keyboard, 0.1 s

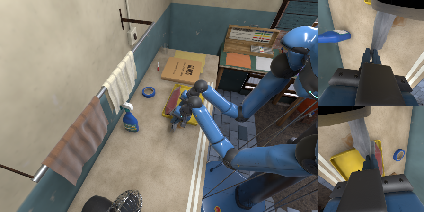R 134 830 736, -41 90 16, -83 -44 34, 3. L 83 830 611, -41 90 17, 83 44 -34, 10. Base. Camera 1845, -1 75 66, 100 1 0

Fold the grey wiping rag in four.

R> w4 j1 x1 L> w5 q1 x5
